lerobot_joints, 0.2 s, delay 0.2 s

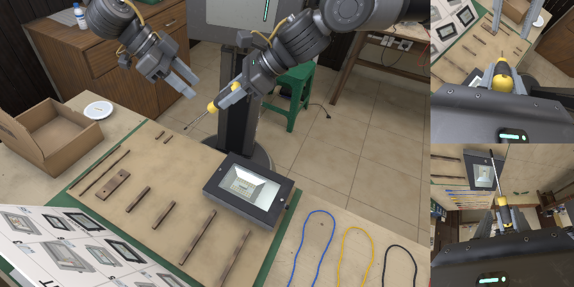R joints 98 32 -82 108 -55 25 77, 480 -29 307, -14 69 -71, -98 -20 0, 44. L joints 107 37 -98 125 -43 3 -75, 463 47 280, 13 -66 -74, -98 -20 0, 32. Torso joints 716. Base. Camera 938 155 651, -65 -18 -74, -29 96 3
{"right_j1.pos": 97.7, "right_j2.pos": 32.3, "right_j3.pos": -82.3, "right_j4.pos": 107.6, "right_j5.pos": -55.4, "right_j6.pos": 25.3, "right_j7.pos": 77.4, "right_grip.pos": 40, "left_j1.pos": 107.1, "left_j2.pos": 37.1, "left_j3.pos": -98.2, "left_j4.pos": 125.4, "left_j5.pos": -42.5, "left_j6.pos": 2.9, "left_j7.pos": -74.8, "left_grip.pos": 29, "t1.pos": 715.9, "forward.pos": 0.0, "left.pos": 0.0, "turn_left.pos": 0.0}

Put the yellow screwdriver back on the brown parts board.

{"right_j1.pos": 94.0, "right_j2.pos": 28.4, "right_j3.pos": -83.2, "right_j4.pos": 108.1, "right_j5.pos": -53.5, "right_j6.pos": 19.5, "right_j7.pos": 78.2, "right_grip.pos": 40, "left_j1.pos": 107.1, "left_j2.pos": 37.1, "left_j3.pos": -98.2, "left_j4.pos": 125.4, "left_j5.pos": -42.5, "left_j6.pos": 2.9, "left_j7.pos": -74.8, "left_grip.pos": 0, "t1.pos": 715.9, "forward.pos": 0.1, "left.pos": 0.0, "turn_left.pos": 0.0}
